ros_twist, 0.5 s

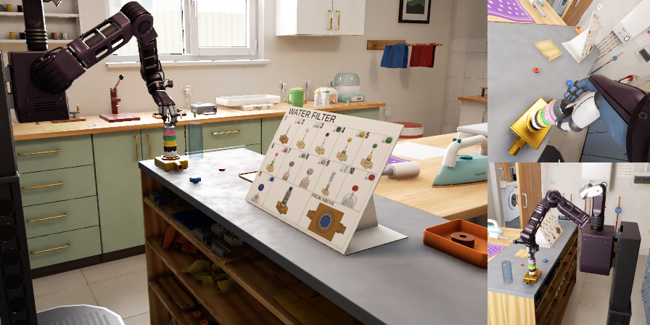R 454 -95 170, 1 0 -100, 15 -99 0, 39, tips 12 13 104, 20 65 105, 5 65 105, -8 34 55, -18 32 50. Base. Camera -122 -1652 419, 48 84 -24, 87 -50 -1

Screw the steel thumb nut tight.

twist: {linear: {x: -0.001, y: 0.000, z: 0.000}, angular: {x: -0.01, y: 0.01, z: 1.68}}
gripper: {position: 0.040}
thumb: {thumb_x: 0.000, thumb_y: 0.000, thumb_z: 0.000}
index: {index_x: 0.000, index_y: 0.000, index_z: 0.000}
middle: {middle_x: 0.000, middle_y: 0.000, middle_z: 0.000}
ring: {ring_x: 0.000, ring_y: 0.000, ring_z: 0.000}
little: {little_x: 0.000, little_y: 0.000, little_z: 0.000}
cmd_vel: {linear: {x: 0.000, y: 0.000}, angular: {z: 0.000}}
